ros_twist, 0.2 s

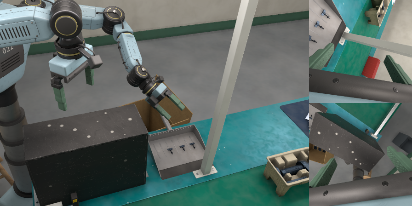R 515 -146 542, 0 0 -100, 0 -100 0, 110. L 666 246 224, 85 -5 -53, 51 -22 83, 110. Camera 945 -646 1060, -29 70 -65, 90 42 5

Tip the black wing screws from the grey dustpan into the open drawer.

right_twist: {linear: {x: 0.000, y: 0.000, z: 0.000}, angular: {x: 0.00, y: 0.00, z: 0.00}}
right_gripper: {position: 0.110}
left_twist: {linear: {x: -0.084, y: 0.097, z: -0.206}, angular: {x: -0.69, y: 0.57, z: 1.39}}
left_gripper: {position: 0.110}
